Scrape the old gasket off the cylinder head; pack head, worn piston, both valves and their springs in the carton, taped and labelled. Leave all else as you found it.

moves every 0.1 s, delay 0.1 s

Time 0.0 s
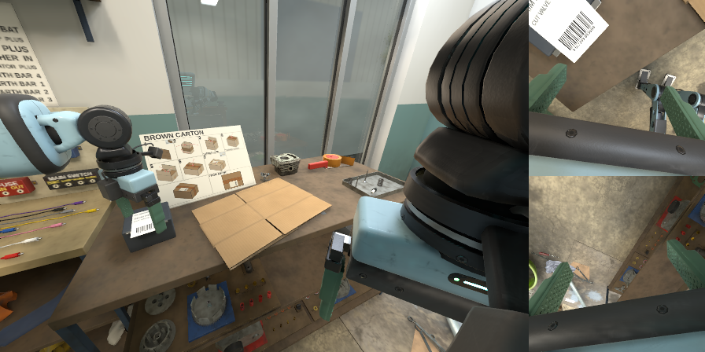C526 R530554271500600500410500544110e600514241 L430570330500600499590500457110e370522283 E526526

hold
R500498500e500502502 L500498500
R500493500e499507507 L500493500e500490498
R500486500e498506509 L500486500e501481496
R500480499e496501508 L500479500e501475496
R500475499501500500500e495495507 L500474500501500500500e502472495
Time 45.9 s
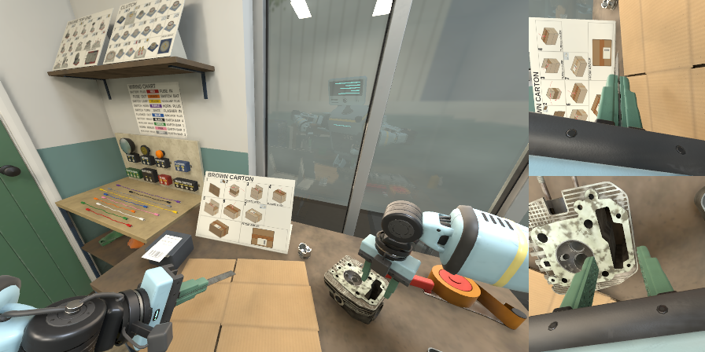C523 R574616331500600500561500421053e628559277 L468596318553550569470587460001e372537254 E493523

R478486540501491500500
R478487540501492500500
R478487540501492500500
R478487540501491500500
R478487539501491499500
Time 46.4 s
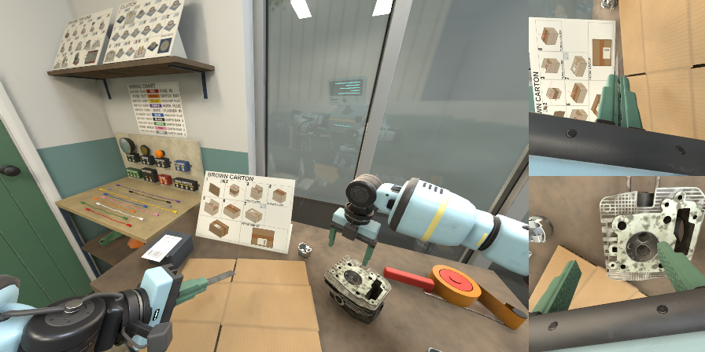C523 R562608353500600500573500432089e611556293 L468596318553550569470587460001e373537254 E493523

R484491529500494499500
R493496513
R500499503501500500500
R501500500
hold
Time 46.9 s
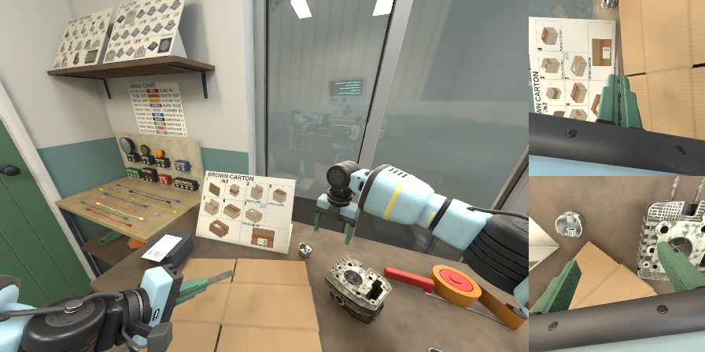C523 R555604364500600500579500439089e597555300 L468596318553550569470587460001e373537254 E493523

B500500495
B500500481
B500500463
B500500448
B500500440
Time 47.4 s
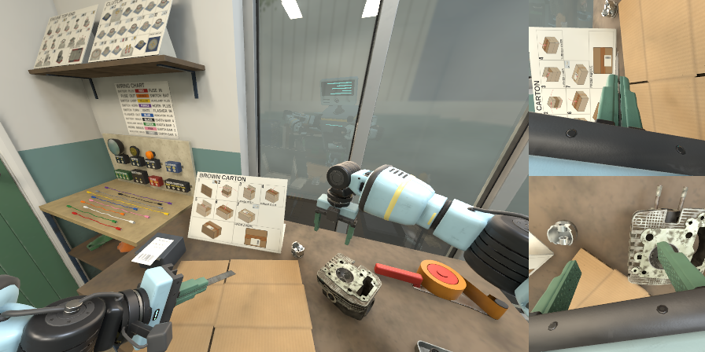C523 R555604364500600500579500439089e598555300 L468596318553550569470587460001e373537254 E493523

B500500438
B500500443
B500500454
B500500469
B500500486
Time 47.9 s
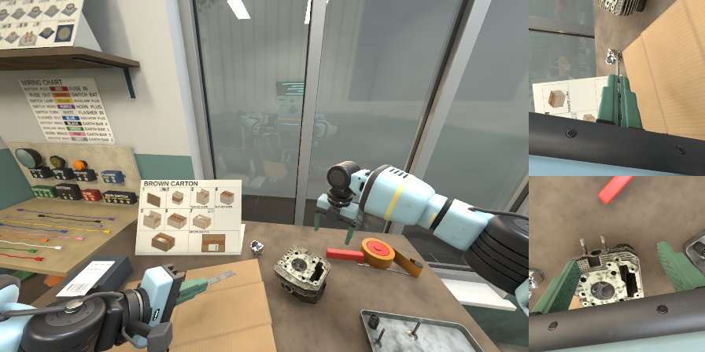C523 R555604365500600500579500439089e597555300 L468596318553550569470587460001e372537254 E493523

hold
hold
hold
hold
R481508507 L517504506
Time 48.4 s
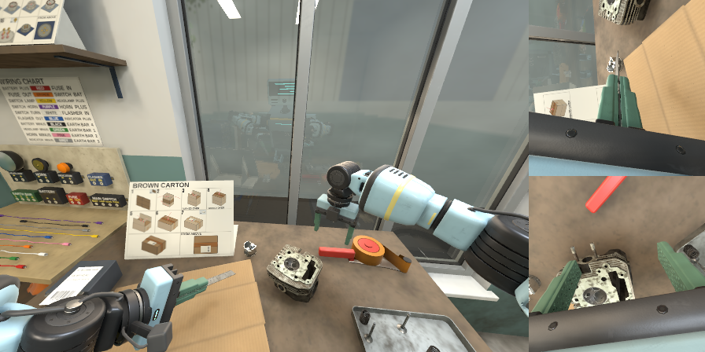C523 R555604364500600500579500439089e598555300 L468596318553550569470587460001e373537254 E493523

R462516513 L533509513
R454520516 L540512517
R459518515 L536510515
R474511508 L523505507
R491503502 L508501501
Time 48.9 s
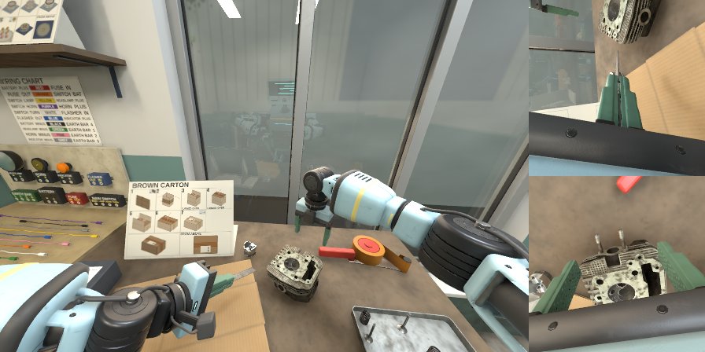C523 R538611370500600500579500439089e579558305 L483600323553550569470587460001e385541268 E493523

hold
hold
hold
hold
L499500500
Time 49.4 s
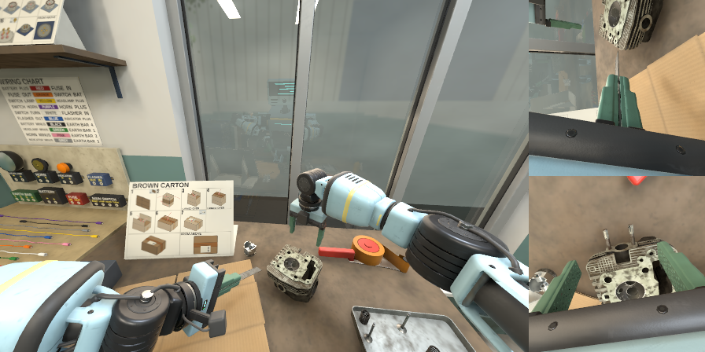C523 R536612371500600500579500439089e577558306 L485600324553550569470587460001e387542270 E493523

hold
hold
hold
R503522500500502500500
R505543499500504500500
R504546498e500520498
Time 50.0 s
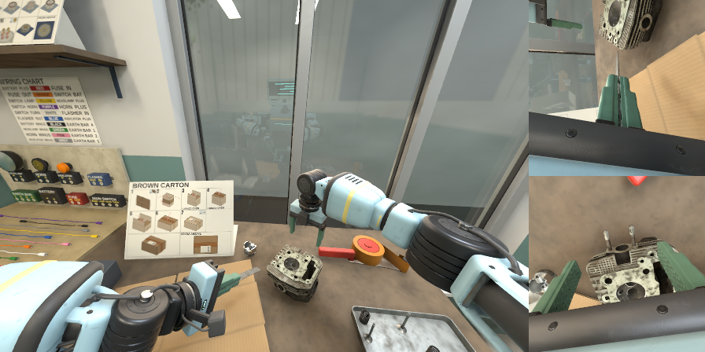C523 R536615371500600500578500438089e577560306 L485600324553550569470587461001e387542270 E493523

R502536500500501500500e498514498
R500531500e495513499 Le502495501
R500528499
R500515500
L500500500
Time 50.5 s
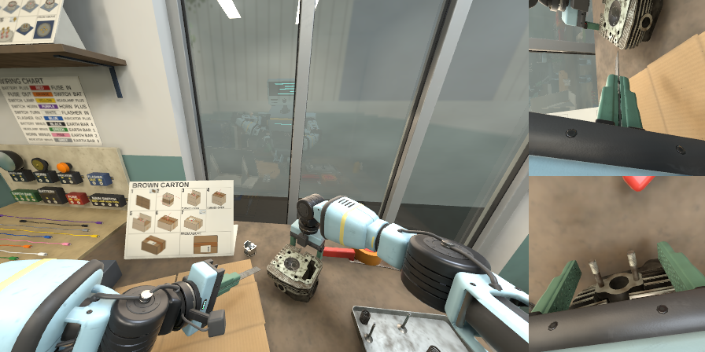C523 R537635370500600500577500436089e576569305 L485600324553550569470587461001e387540270 E493523

hold
R500500500500500500460
R500500501500501500460
R500500500500500500460
R500500500500500500460
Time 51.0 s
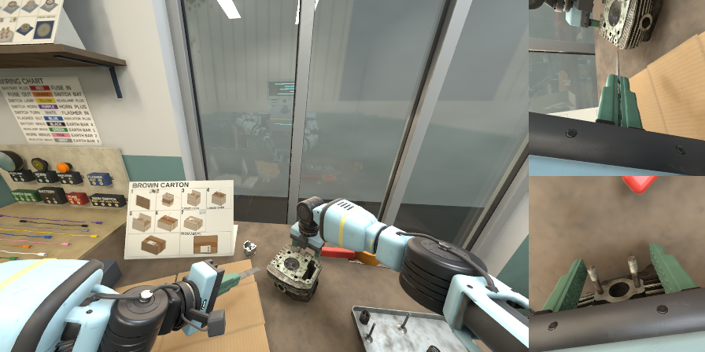C523 R537637371500600500576500435066e575570304 L485600324553550569470587460001e387540270 E493523

R500500500500500500460
R500500499500500500460
R500500500500500500490
R500500500500500500490
R500500500500500500490
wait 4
L512502514500501500500
L524503527500502500500
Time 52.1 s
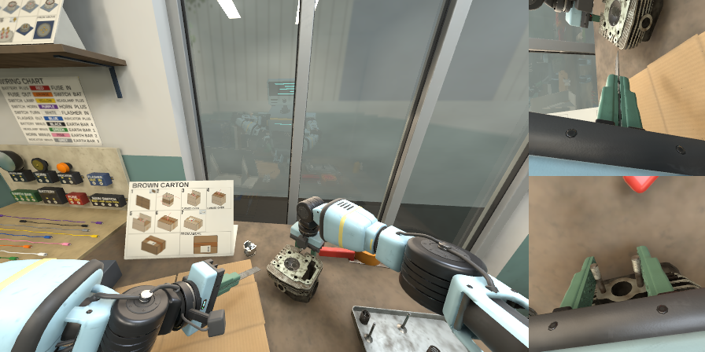C523 R537637371500600500577500436046e575570304 L485600324553550569470587460001e387540270 E493523

L530504532500503500500
L530504532500503500500
L528503532500503500500
L529504533
L531510535500502500500
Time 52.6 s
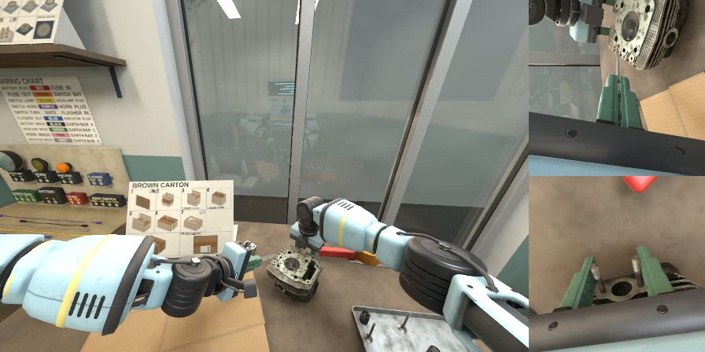C523 R537637371500600500576500436046e575570304 L500602340556550566468587462001e403541281 E493523

L530516534
L516523520
L501525502
L491517491
L487512486
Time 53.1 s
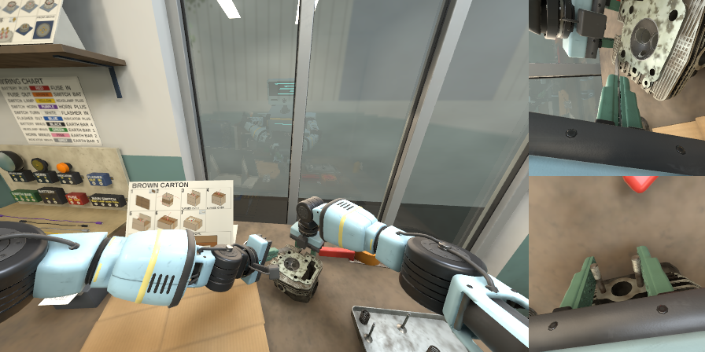C523 R537637371500600500576500436046e575570304 L511610353558549566468587464001e415550287 E493523

R501500500 L490511488
L495511491
hold
hold
L486511483e493482497
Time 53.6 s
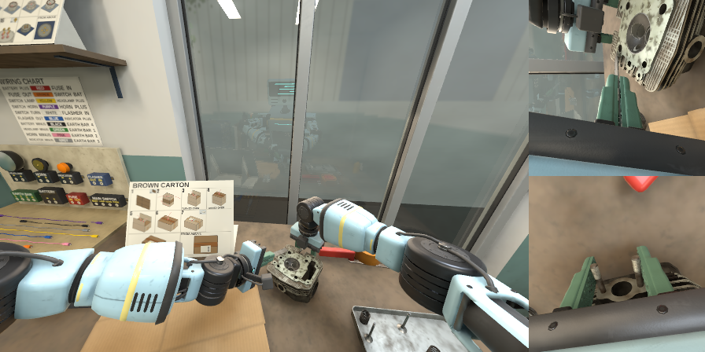C523 R537637371500600500577500436046e575570305 L508610350559544568471590467001e410555285 E493523

L473511470
L466511465494500505500
L469507467
L479496477
L494483491
